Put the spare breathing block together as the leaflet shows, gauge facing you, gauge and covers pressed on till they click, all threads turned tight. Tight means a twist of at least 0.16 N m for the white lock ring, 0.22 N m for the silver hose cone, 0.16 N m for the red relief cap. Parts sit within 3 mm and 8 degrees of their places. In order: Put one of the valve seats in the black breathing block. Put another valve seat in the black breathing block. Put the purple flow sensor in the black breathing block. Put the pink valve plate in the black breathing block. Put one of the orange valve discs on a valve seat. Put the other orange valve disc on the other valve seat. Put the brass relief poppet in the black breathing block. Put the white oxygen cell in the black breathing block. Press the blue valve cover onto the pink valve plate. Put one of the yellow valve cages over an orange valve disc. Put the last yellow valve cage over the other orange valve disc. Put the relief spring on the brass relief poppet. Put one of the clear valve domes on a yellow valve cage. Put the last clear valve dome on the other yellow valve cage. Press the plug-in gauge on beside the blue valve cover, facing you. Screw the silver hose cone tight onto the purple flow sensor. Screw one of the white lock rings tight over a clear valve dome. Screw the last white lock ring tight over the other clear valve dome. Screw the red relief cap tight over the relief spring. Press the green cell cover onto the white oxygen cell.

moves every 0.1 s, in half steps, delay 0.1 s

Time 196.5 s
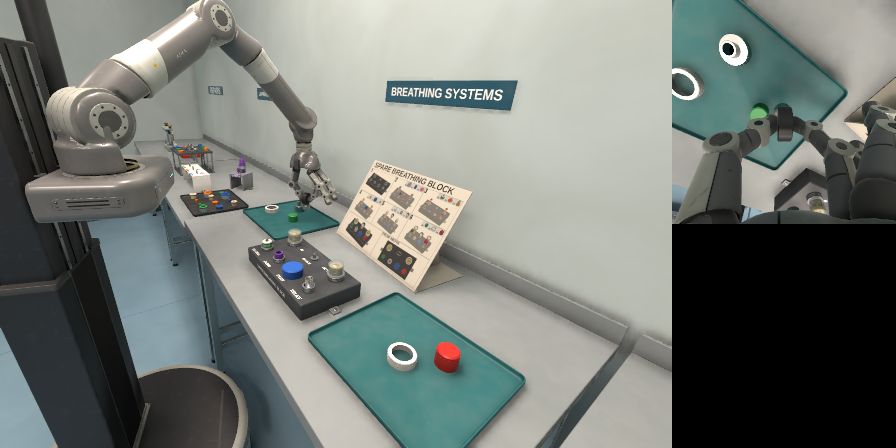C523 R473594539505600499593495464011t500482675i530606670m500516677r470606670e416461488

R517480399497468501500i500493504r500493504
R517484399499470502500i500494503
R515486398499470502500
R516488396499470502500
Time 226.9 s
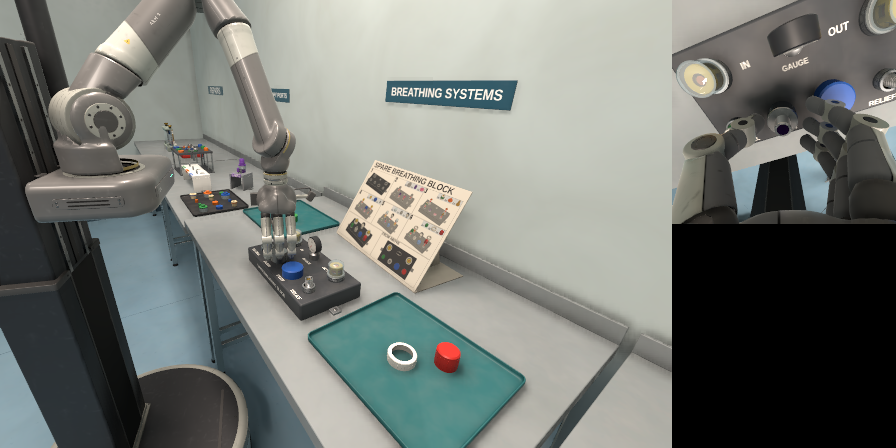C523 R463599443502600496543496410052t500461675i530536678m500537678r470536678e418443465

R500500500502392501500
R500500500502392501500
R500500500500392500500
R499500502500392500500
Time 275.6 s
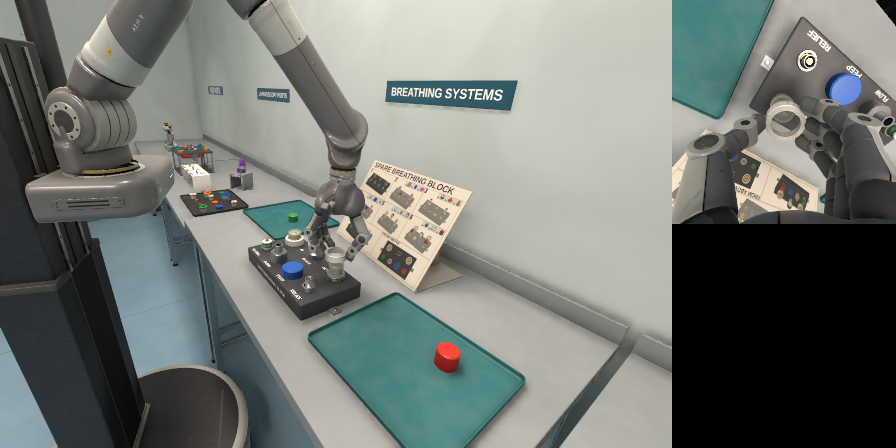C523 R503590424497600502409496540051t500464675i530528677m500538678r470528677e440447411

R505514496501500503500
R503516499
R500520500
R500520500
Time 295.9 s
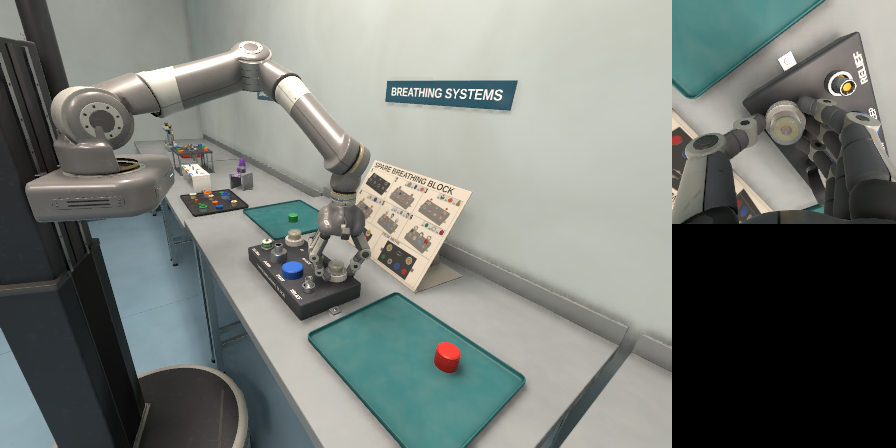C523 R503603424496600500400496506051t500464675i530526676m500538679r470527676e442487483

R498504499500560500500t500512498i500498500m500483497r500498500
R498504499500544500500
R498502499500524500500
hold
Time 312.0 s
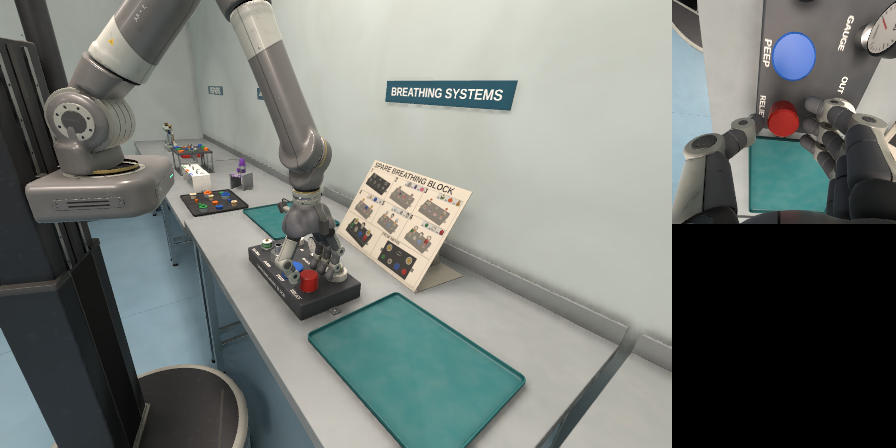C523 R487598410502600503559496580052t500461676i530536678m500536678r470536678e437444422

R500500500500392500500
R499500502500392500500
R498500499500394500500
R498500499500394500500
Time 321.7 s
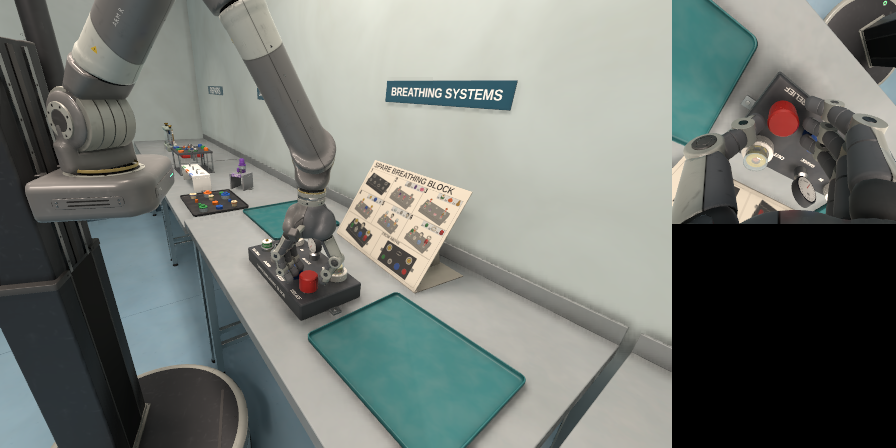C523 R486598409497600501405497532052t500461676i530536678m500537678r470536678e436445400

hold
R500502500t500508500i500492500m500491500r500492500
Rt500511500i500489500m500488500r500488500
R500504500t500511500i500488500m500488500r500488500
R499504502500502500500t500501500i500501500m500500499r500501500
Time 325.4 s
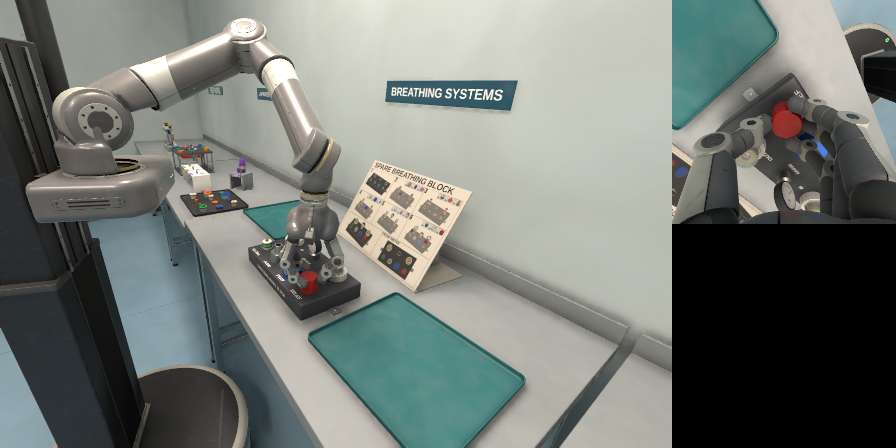C523 R488599409497600500401497516037t500473675i530513675m500533679r470513674e442477478

R494502499500560500500
R496502500500542500500t500522492r500500501
R496502500500524500500
hold
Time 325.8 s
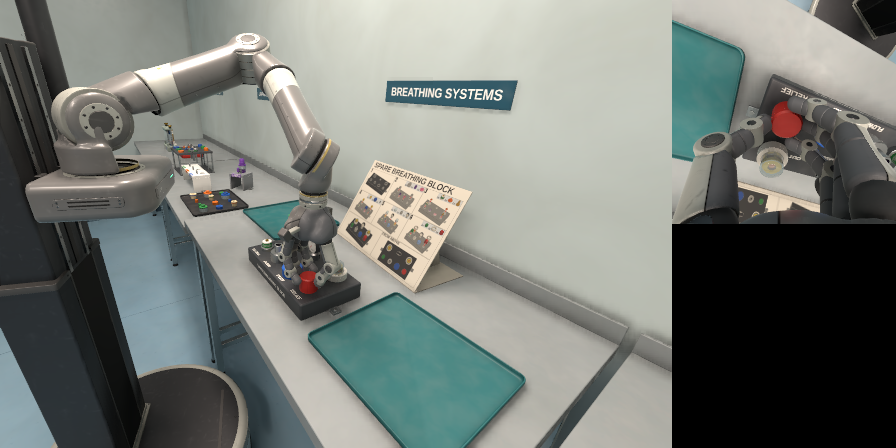C523 R488599409497600502421496561037t500473675i530513675m500533679r470513674e442484481

hold
R496502500500512500500t500520493i500501500m500479495r500501500
R496502500500526500500t500518494i500502500m500480495r500502500
R495502501500542500500t500516495i500503501m500481496r500503501
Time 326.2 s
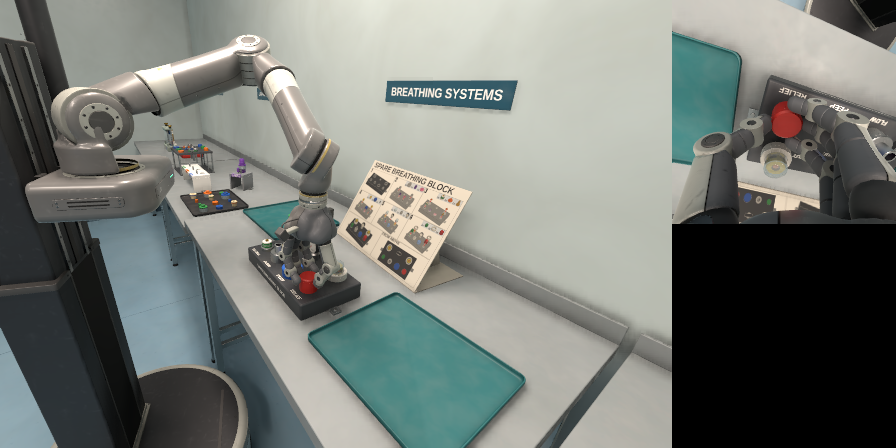C523 R487599409497600502426496567037t500473675i530513675m500533679r470513674e442485481

R495502501500554500500t500514495i500503501m500481495r500503501
R495502501500556500500t500513496i500503501m500479494
R496502502500548500500m500480495r500502501
R497502501500528500500t500512496
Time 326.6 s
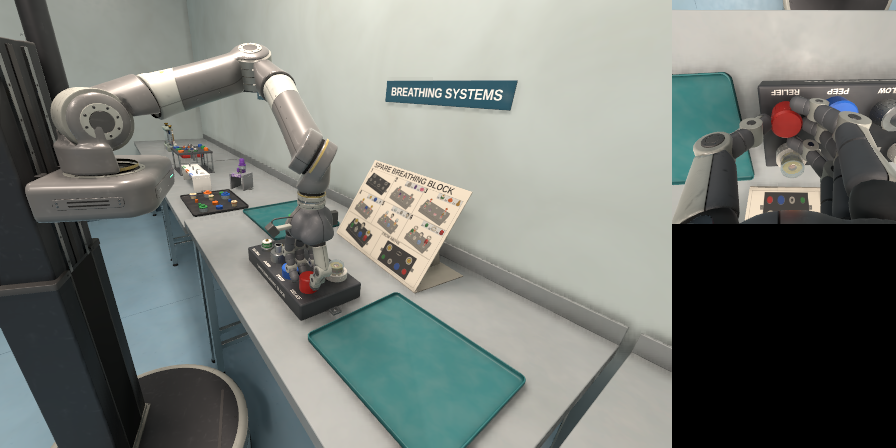C523 R487599409498600503452496588038t500472675i530516675m500533679r470516675e442489484

R497502501500510500500i500501500m500481495
Rr500501500
Ri500501500
Rt500509498m500486497
R499500502t500503499m500495499
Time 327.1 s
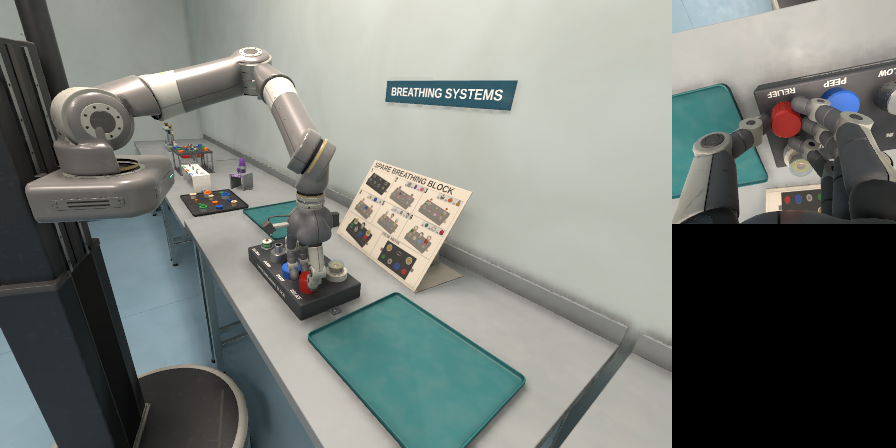C523 R487599409499600503463496593038t500472676i530518676m500533679r470518676e442490484

R498500503t500499500m500501500
R498498503500496500500t500498500i500502500m500502500r500502500
R498498503500490500500t500498500i500503500m500504500r500504500
R498498503500478500500t500497500i500505500m500505500r500505500
R499498502500462500500t500492499i500514501m500506499r500514501
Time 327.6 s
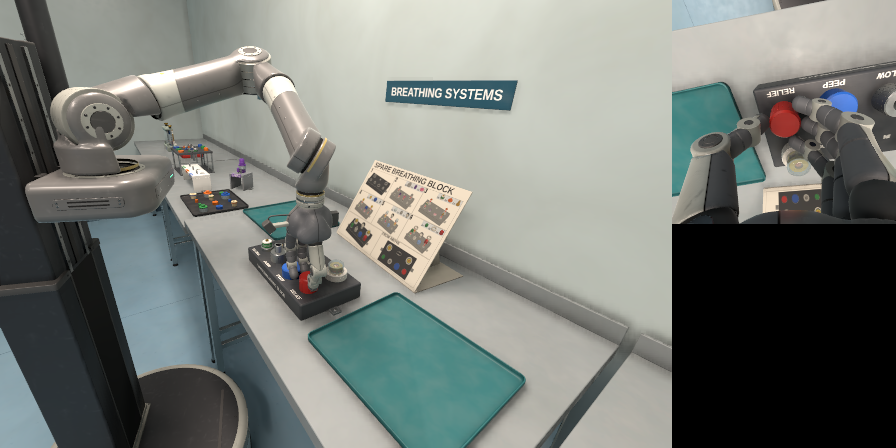C523 R487599409499600503460496592044t500468676i530520676m500535679r470519676e442489485

R499498502500440500500t500492500i500514502m500502500r500514502
R500498500500422500500t500493500i500511502m500498500e499468486
R500500500500406500500t500499500m500497500r500506501
R500500500500396500500
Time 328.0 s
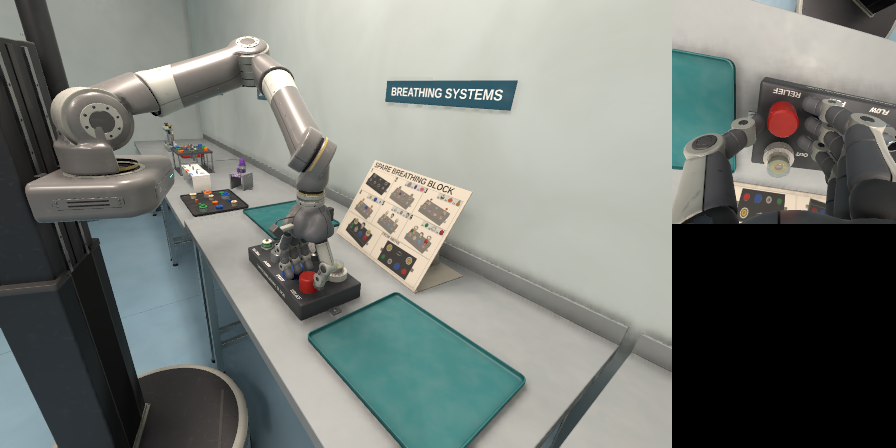C523 R486598410497600502425496566055t500461676i530533677m500539679r470533677e442484482

R500500500500394500500
R499500497500394500500i500501500
R500500500500392500500t500501500
R500498500500394500500
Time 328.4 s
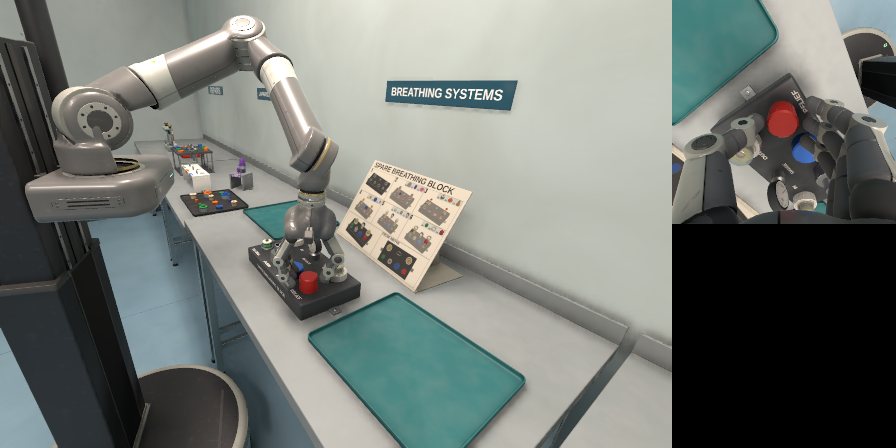C523 R486599409497600500400497491053t500461676i530535678m500537678r470536678e441473475

R500498500500394500500
R499500497500396500500
R501500498500412500500
R502498501500434500500
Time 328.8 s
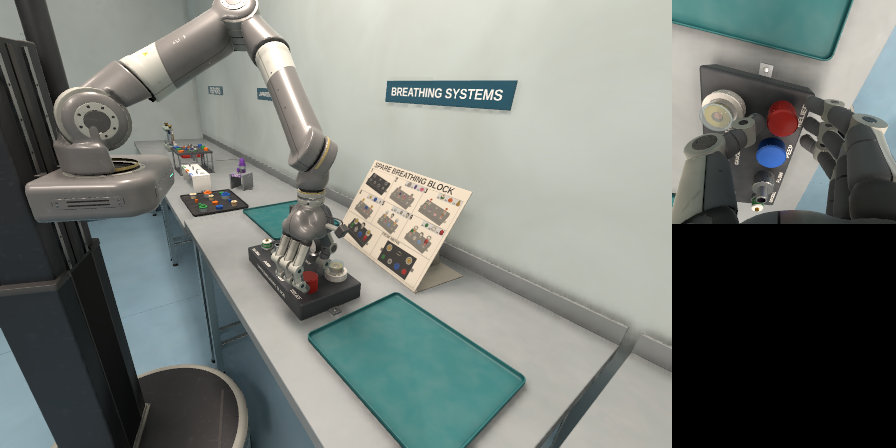C523 R486599409498600497439497421052t500461676i530536678m500537678r470536678e440463466

R499498502500464500500
R499500502500488500500
R500500500
hold
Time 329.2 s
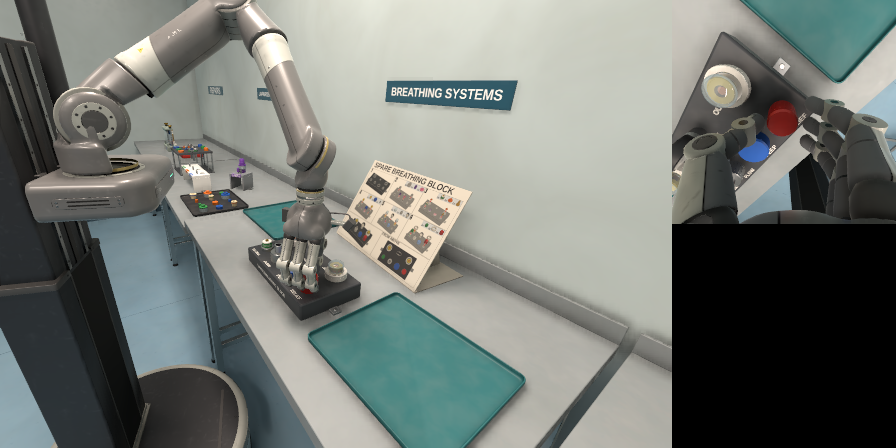C523 R487598409499600497467497406052t500461676i530536678m500537678r470536678e440459462

Rt500504500i500496500m500495499r500496500
R500502500t500512500i500488500m500487499r500489500
R500504500t500512500m500488500r500489500
Rt500508500i500490500m500490500r500490500
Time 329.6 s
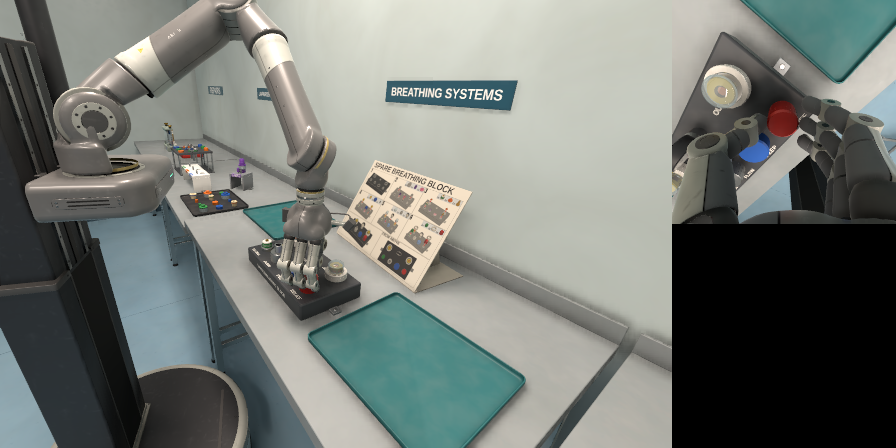C523 R487599409499600497467497406040t500466676i530529678m500530678r470529678e440459462

R499504497500502500500t500504498i500502499m500499499r500502499
R499504497500514500500t500509497i500501499m500496498r500501499
R500504500500530500500t500514495i500500498m500494497r500500498
R500504500500548500500t500513496r500498499
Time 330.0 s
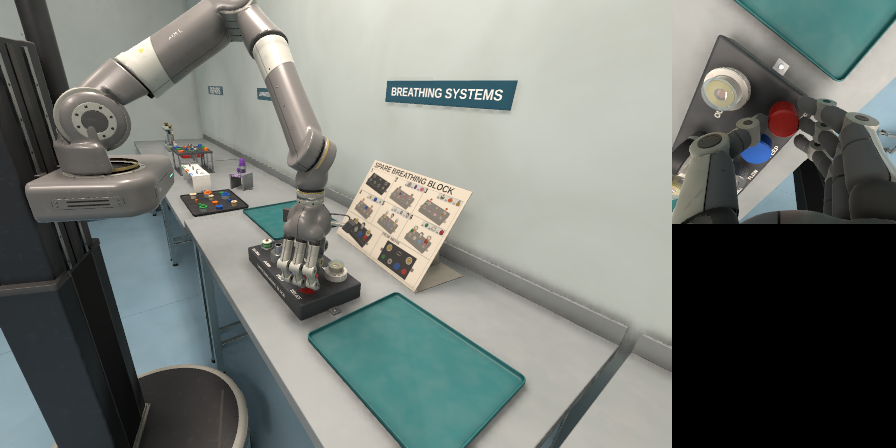C523 R487599410499600497460497408039t500468676i530526677m500530678r470526677e440460462

R499502497500562500500t500514496i500496499m500490498r500496499e502534536
R499502497500576500500m500489498
R499502497500586500500
R499502497500590500500t500512497
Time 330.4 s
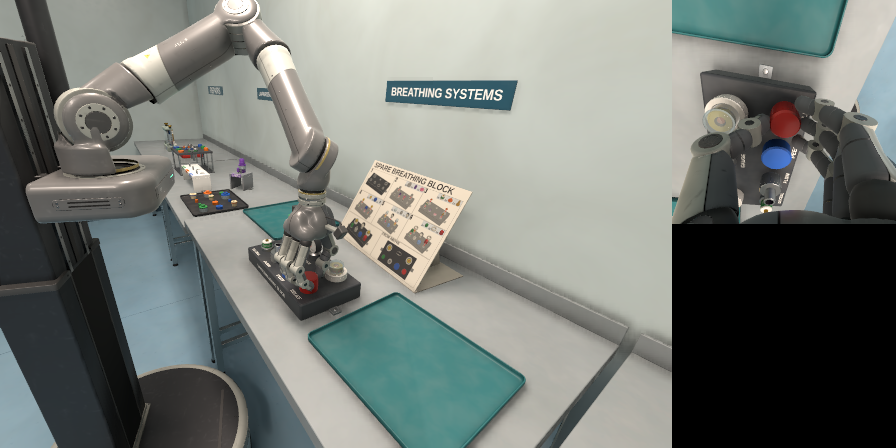C523 R487599410498600498421497439038t500470675i530522676m500531678r470523676e440466469

R499500497500590500500
R499500497500578500500
R499502497500564500500i500499500m500487497r500499500
R499502497500548500500
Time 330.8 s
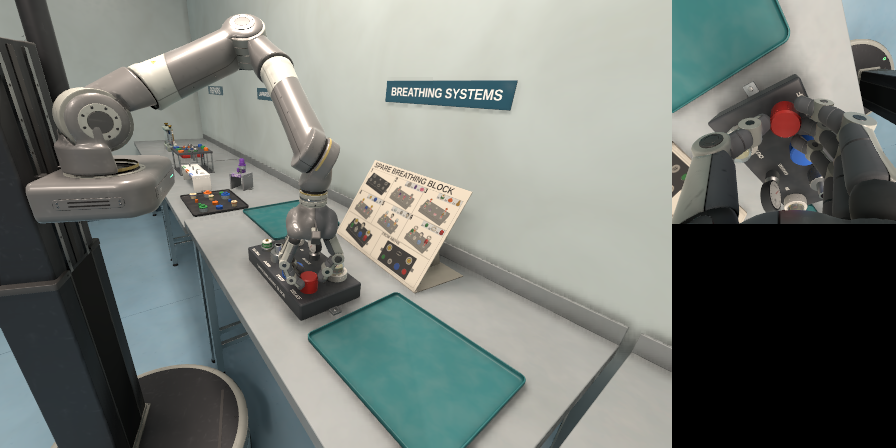C523 R487599410497600500400497501038t500471675i530521676m500532678r470522676e442476476

R498500499500532500500
R498502499500518500500
hold
R498500499
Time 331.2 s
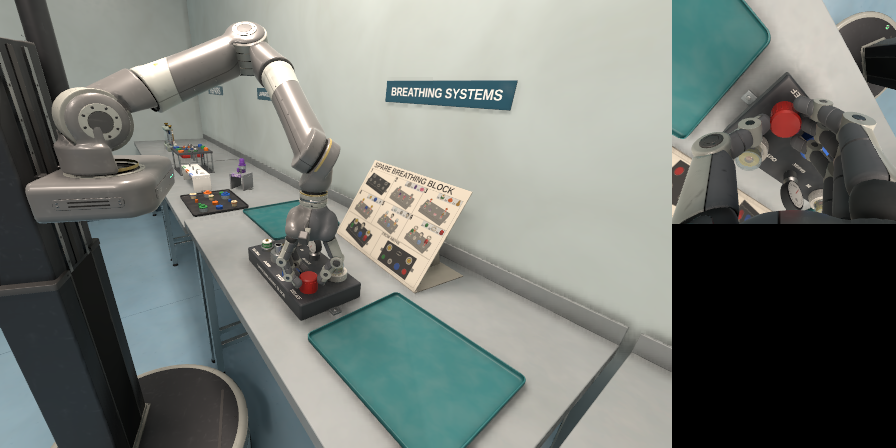C523 R487599410496600501401496516038t500471675i530521676m500532678r470521676e442478478

hold
R498502499500504500500t500515495i500498500m500485496r500498500
R498502499500516500500t500522492i500494499m500481495r500494499
R498500499500528500500t500523492m500480495
R497500498500532500500t500523492i500495499m500479495r500495499
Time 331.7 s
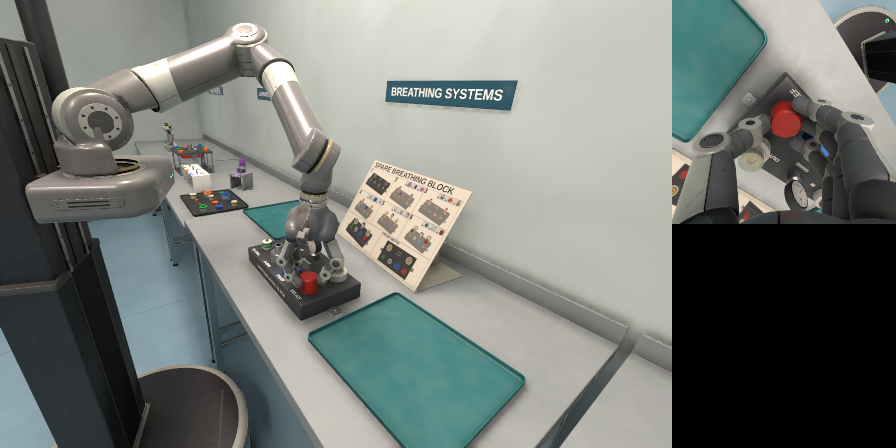C523 R487599409496600501403496523037t500471675i530517675m500532678r470518675e442478478

R497500498500530500500i500497499m500478494r500497499
R496500500500520500500
hold
hold
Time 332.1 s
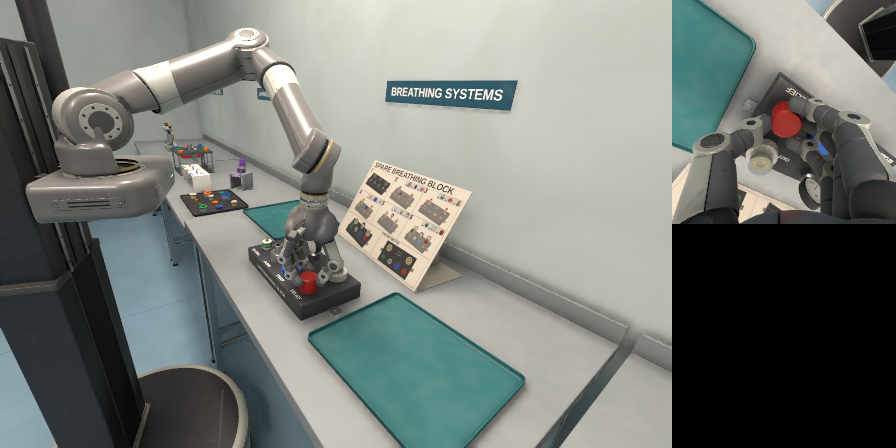C523 R488599409496600502408496538037t500472675i530514674m500533679r470515674e442480479

R496502500t500517495m500482496
Rt500506498m500494499
Rt500499500i500501500m500501500r500501500
R496504500t500498500i500503500m500502500r500503500
Rt500497500i500504501m500503500r500504501
R498500499t500497500i500505501m500504500r500505501
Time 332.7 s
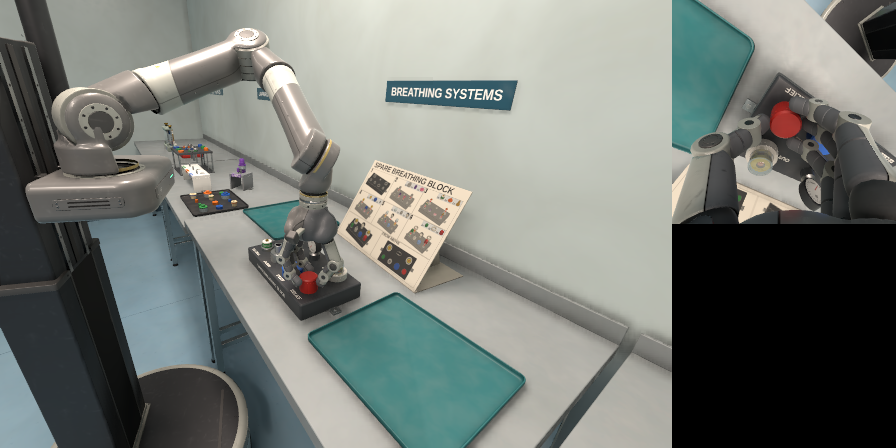C523 R487599409497600502408496539042t500469675i530515674m500534679r470516674e442481479

R500486500t500492500i500516502m500506500r500515502
R499472502500498500500t500491500i500516502m500502499r500515502
R498466512500480500500t500495500i500514502m500498499r500513502
R495470525500458500500t500499500
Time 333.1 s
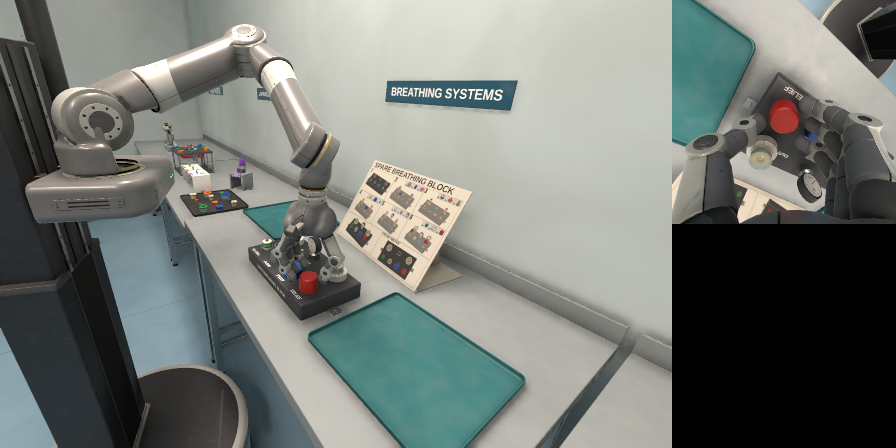C523 R487595410497600501407496537054t500462676i530530677m500539678r470530677e441479479

R492480534500440500500i500504501m500498500r500504501
R492490542500428500500
R494494543500424500500
R492496542500428500500
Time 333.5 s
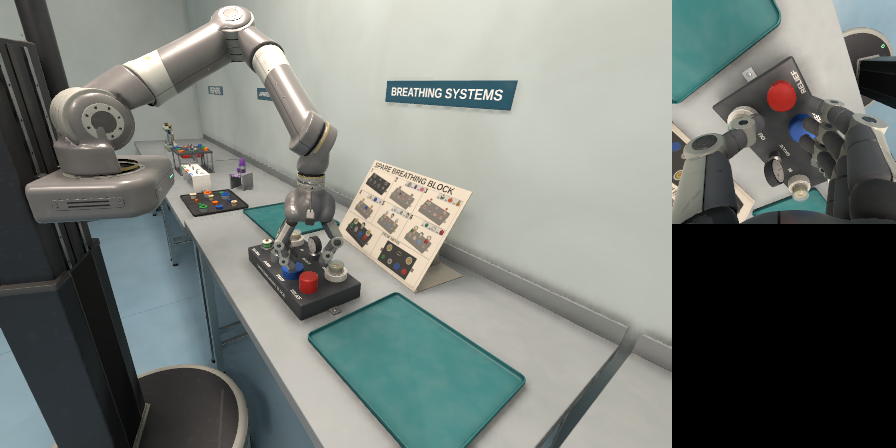C523 R485592418497600500401497489051t500461676i530535678m500536678r470535678e434469480

R493498533500444500500r500501500
R493500524500458500500
R496498519500466500500
R496498519500468500500
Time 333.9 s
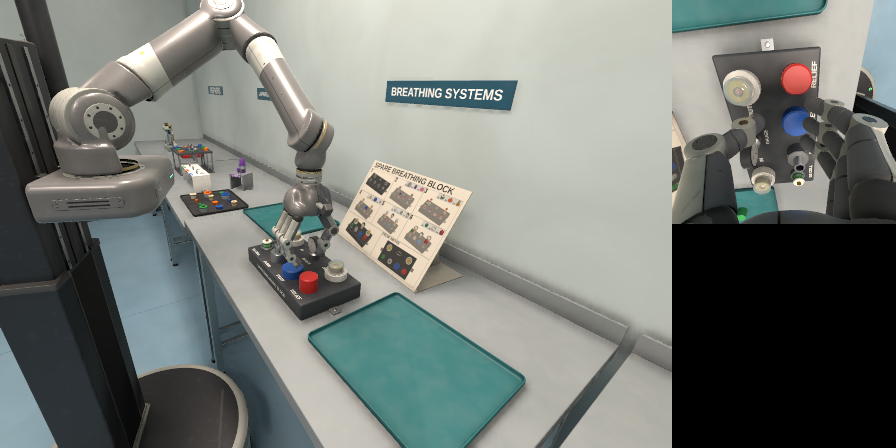C523 R484591425497600498415497448051t500462676i530535678m500536678r470536678e428462479

R498500511500480500500
hold
R500500500
hold
